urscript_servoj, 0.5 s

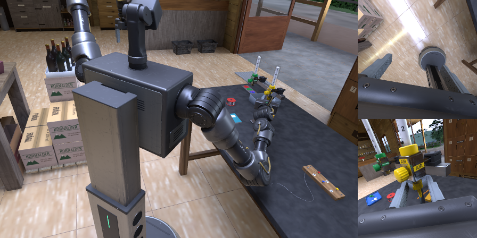R joints 18 32 -7 104 -8 -25 36, 692 -377 236, 100 9 0, 9 -100 1, 41. L joints -25 144 33 95 -80 46 127, 475 419 435, 0 0 -100, 0 -100 0, 110. Torso joints 794. Base. Camera -572 -505 820, 74 39 -54, 50 -86 6
servoj([0.3136, 0.5631, -0.1181, 1.8075, -0.1440, -0.4446, 0.6293]) # right
rq_move(159) # right
servoj([-0.4423, 2.5074, 0.5825, 1.6513, -1.3950, 0.8053, 2.2141]) # left
rq_move(0) # left
set_torso([0.794])
set_base([0.000, 0.000, 0.0000])

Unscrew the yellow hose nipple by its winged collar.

servoj([0.4265, 0.7478, -0.1367, 1.5654, -0.5141, 0.0720, 0.8323]) # right
set_base([0.000, 0.000, 0.0003])
